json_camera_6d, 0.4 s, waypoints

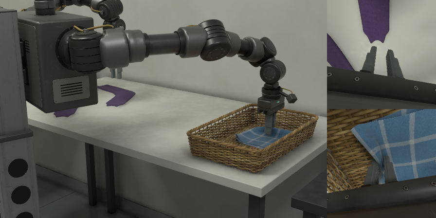R 370 74 1691, 1 96 29, -63 23 -75, 12. L -203 -144 2093, 2 96 29, 86 13 -49, 22. Base. Camera 590, -2 -96 -29
{"right": {"position": [0.370, 0.074, 1.691], "rotation": [0.780, 0.168, -0.603, -0.625, 0.231, -0.745], "gripper": 0.012}, "left": {"position": [-0.203, -0.144, 2.093], "rotation": [0.502, -0.255, 0.826, 0.864, 0.130, -0.486], "gripper": 0.022}, "base": [0.000, 0.000, 0.000]}

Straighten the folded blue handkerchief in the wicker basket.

{"right": {"position": [0.375, 0.040, 1.685], "rotation": [0.780, 0.168, -0.603, -0.626, 0.232, -0.744], "gripper": 0.026}, "left": {"position": [-0.203, -0.144, 2.093], "rotation": [0.502, -0.255, 0.826, 0.864, 0.130, -0.486], "gripper": 0.022}, "base": [0.000, 0.000, 0.000]}
